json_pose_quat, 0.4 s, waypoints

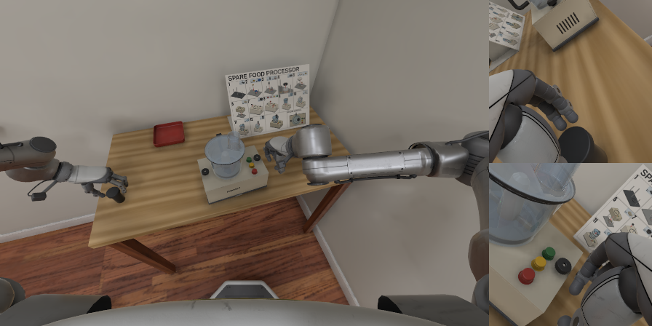R 542 -101 153, 0 0 -100, 88 48 0, 15, tips 16 29 122, 18 73 124, 7 47 80, -11 44 71. L 480 497 64, 0 -2 -100, -41 91 -2, 57, tips 13 -14 134, 26 -87 135, 7 -88 136, -11 -43 71. Base. Head 0 52. Camera 131 2 685, 62 0 -79, 0 -100 0
{"right": {"position": [0.542, -0.101, 0.153], "rotation": [0.000, 0.512, 0.859, -0.002], "gripper": 0.015, "thumb": [0.016, 0.029, 0.122], "index": [0.018, 0.073, 0.124], "middle": [0.007, 0.047, 0.080], "ring": [-0.011, 0.044, 0.071]}, "left": {"position": [0.480, 0.497, 0.064], "rotation": [0.001, 0.209, -0.978, 0.008], "gripper": 0.057, "thumb": [0.013, -0.014, 0.134], "index": [0.026, -0.087, 0.135], "middle": [0.007, -0.088, 0.136], "ring": [-0.011, -0.043, 0.071]}, "base": [0.000, 0.000, 0.000], "head": [0.001, 0.901]}

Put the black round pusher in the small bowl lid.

{"right": {"position": [0.542, -0.101, 0.154], "rotation": [0.000, 0.512, 0.859, 0.000]}, "left": {"position": [0.480, 0.497, 0.065], "rotation": [0.001, 0.210, -0.978, 0.008], "gripper": 0.049, "thumb": [0.014, -0.020, 0.134], "index": [0.026, -0.082, 0.135], "middle": [0.007, -0.083, 0.136]}}
